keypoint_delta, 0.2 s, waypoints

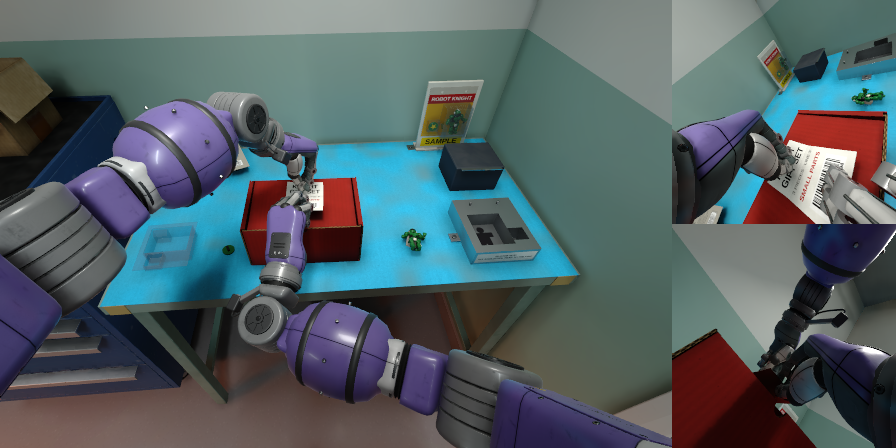R -63 424 433, 31 37 88, -11 -90 42, 0, tips 16 42 124, 23 57 125, 6 55 125, -10 43 56. L -66 432 517, 1 100 2, -61 2 -79, 0, tips 15 -42 124, 24 -49 125, 6 -49 125, -10 -43 57. Base. Head -8 47. Camera 557, 0 73 68, 100 0 0

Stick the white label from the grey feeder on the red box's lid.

R500497500500505497499496501t499496499i500505500m500505500r500500500 L500510500500499500500500500t502489496i499504498m500504498r500500500 B500500500
